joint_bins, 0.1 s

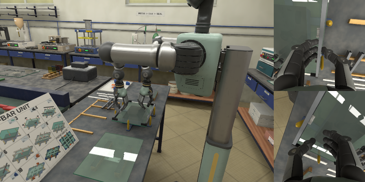R joints 92 30 -115 126 -69 -12 134, 369 -124 928, 0 0 -100, 66 75 0, 20, tips 0 -20 145, 23 18 147, 0 18 147, -23 18 147. L joints 91 4 -112 80 -69 9 -2, 505 -18 926, -8 -1 -100, 98 19 -8, 6, tips 0 13 144, 23 -10 147, 0 -11 147, -23 -11 147. Torso joints 828. Base. Camera -39 895 1456, 40 -84 -36, -90 -44 3

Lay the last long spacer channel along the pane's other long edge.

128 128 128 128 128 128 128 42 128 128 128 128 128 128 128 128 128 128 128 128 128 128 128 128 128 128 128 13 128 128 128 128 128 128 128 128 128 128 128 128 128 128 128 128
